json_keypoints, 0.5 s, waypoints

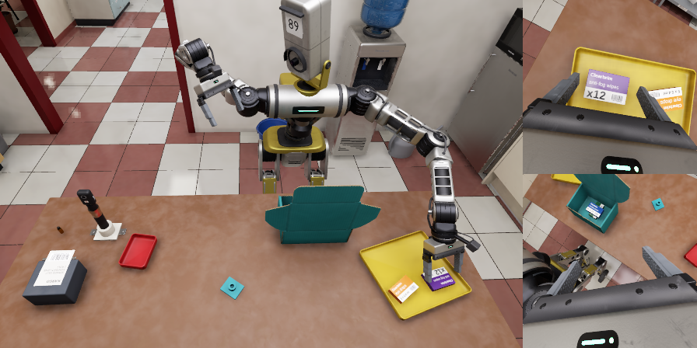R 217 -293 371, 41 40 -82, 70 -71 0, 110. L 638 380 51, 52 13 -85, 24 -97 0, 103. Base. Camera 1037 -241 947, -69 6 -72, 6 100 2
{"right": {"points": [168.0, -341.0, 469.5, 171.3, -246.6, 371.0, 262.8, -339.0, 371.3]}, "left": {"points": [576.0, 365.1, 153.1, 652.6, 320.7, 51.4, 623.4, 440.1, 51.6]}, "base": [0.0, 0.0, 0.000]}

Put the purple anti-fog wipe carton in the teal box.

{"left": {"points": [576.4, 364.5, 123.5, 652.9, 320.1, 21.8, 623.8, 439.5, 22.1]}}
